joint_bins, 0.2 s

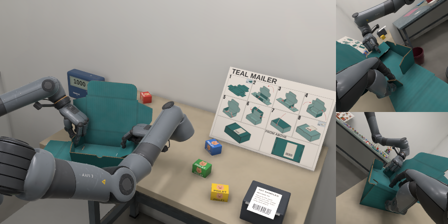R joints 45 25 -7 59 91 -95 -78, 628 -145 52, -3 42 -91, -6 90 42, 20, tips 16 24 123, 26 77 125, 6 44 71, -13 41 63. L joints 37 32 -29 92 75 -80 -39, 576 73 38, -5 -5 -100, -16 99 -4, 0, tips 13 -38 122, 24 -48 124, 6 -45 63, -14 -43 56. Torso joints 623. Base. Camera -274 -766 801, 77 42 -48, 49 -87 5

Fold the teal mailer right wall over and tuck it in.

129 127 127 126 126 129 126 14 128 128 128 128 128 128 128 128 127 128 128 127 128 128 128 127 128 128 128 0 128 128 128 128 128 128 128 128 128 128 128 128 128 128 128 128
